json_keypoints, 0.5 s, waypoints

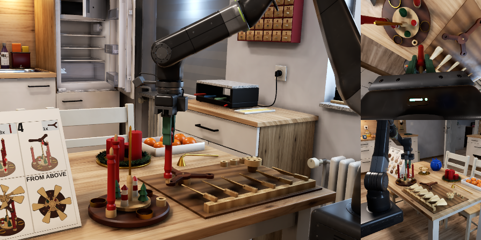R 478 322 192, 0 0 -100, 66 -75 0, 21. Base. Camera -440 918 449, 81 -56 -18, -56 -83 3
{"arm": {"points": [477.7, 322.7, 312.5, 464.3, 337.5, 192.4, 491.0, 307.1, 192.5]}, "base": [0.0, 0.0, 0.000]}

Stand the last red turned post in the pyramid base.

{"arm": {"points": [465.0, 349.0, 302.6, 453.4, 362.2, 182.7, 475.8, 336.7, 182.6]}, "base": [-0.1, 0.1, 0.000]}
